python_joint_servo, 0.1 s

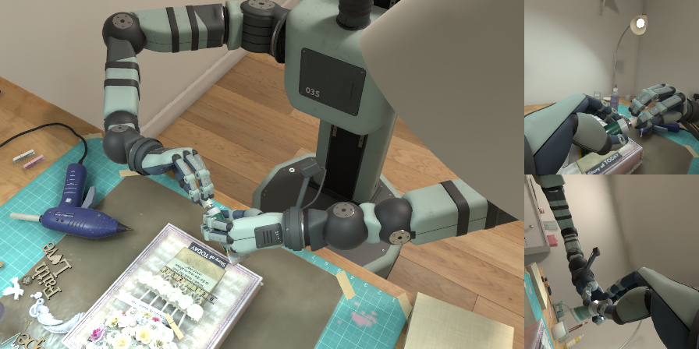R joints 101 47 64 96 -37 -35 -98, 521 -28 140, 32 87 -37, -28 46 84, 7, tips 12 28 105, 17 46 106, 3 49 105, -10 42 102. L joints 111 48 66 107 -3 -4 -22, 541 8 128, -6 -90 -44, -91 23 -34, 19, tips 11 -22 104, 20 -53 105, 5 -53 105, -9 -36 47. Torso joints 465. Camera 830 290 722, -53 -35 -77, -54 84 -1
right.servo_j([1.771, 0.823, 1.112, 1.669, -0.654, -0.603, -1.707])
right.gripper.move(0.007)
right.move_thumb(0.012, 0.028, 0.105)
right.move_index(0.017, 0.046, 0.106)
right.move_middle(0.003, 0.049, 0.105)
right.move_ring(-0.010, 0.042, 0.102)
left.servo_j([1.940, 0.840, 1.158, 1.872, -0.061, -0.064, -0.387])
left.gripper.move(0.019)
left.move_thumb(0.011, -0.022, 0.104)
left.move_index(0.020, -0.053, 0.105)
left.move_middle(0.005, -0.053, 0.105)
left.move_ring(-0.009, -0.036, 0.047)
torso.move(0.465)

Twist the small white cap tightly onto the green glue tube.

right.servo_j([1.770, 0.821, 1.112, 1.670, -0.654, -0.601, -1.707])
right.gripper.move(0.000)
right.move_thumb(0.014, 0.039, 0.102)
right.move_index(0.017, 0.039, 0.103)
right.move_middle(0.003, 0.049, 0.104)
right.move_ring(-0.010, 0.043, 0.102)
left.servo_j([1.941, 0.838, 1.159, 1.874, -0.062, -0.062, -0.386])
left.gripper.move(0.004)
left.move_thumb(0.014, -0.033, 0.102)
left.move_index(0.019, -0.048, 0.104)
left.move_middle(0.005, -0.048, 0.103)
